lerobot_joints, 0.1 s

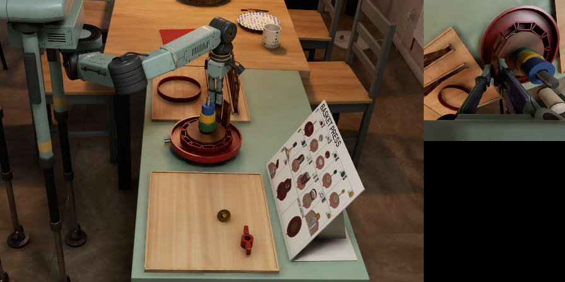R joints 65 109 -79 107 -68 94 72, 676 -62 162, 0 0 -100, -45 -89 0, 11. Torso joints 584. Base. Camera 525 -1712 1187, 7 80 -59, 100 -4 7
{"j1.pos": 65.0, "j2.pos": 109.2, "j3.pos": -78.8, "j4.pos": 107.3, "j5.pos": -68.4, "j6.pos": 94.4, "j7.pos": 72.0, "grip.pos": 9, "t1.pos": 583.9, "forward.pos": 0.0, "left.pos": 0.0, "turn_left.pos": 0.0}

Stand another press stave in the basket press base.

{"j1.pos": 65.2, "j2.pos": 108.3, "j3.pos": -80.0, "j4.pos": 108.4, "j5.pos": -69.6, "j6.pos": 93.2, "j7.pos": 72.4, "grip.pos": 0, "t1.pos": 583.9, "forward.pos": 0.0, "left.pos": 0.0, "turn_left.pos": 0.0}
